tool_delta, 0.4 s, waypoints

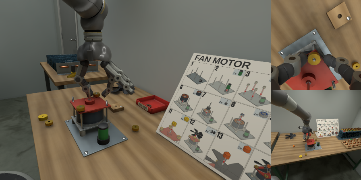R -130 200 535, 4 100 0, 100 -4 1, 30, tips 0 -28 176, 30 125 157, 0 25 178, -30 124 157. Camera 1111, 2 33 94, 100 -5 0

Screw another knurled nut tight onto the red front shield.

R499500500500500500492t500500500i500500500m500492500r500500500
